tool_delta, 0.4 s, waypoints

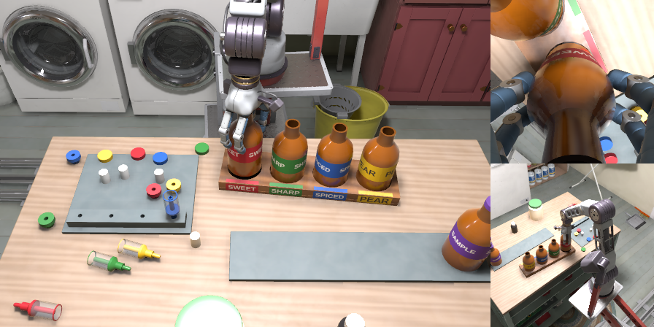R 6 720 765, 0 100 -3, -54 -2 -84, 68, tips 19 -43 146, 18 41 146, -18 42 146, -18 -44 146. Base. Camera 862, 1 73 68, 100 -1 0

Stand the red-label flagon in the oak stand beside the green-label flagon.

R500498520501500501485t499522496i500464491m500462490r500539491 B500500500
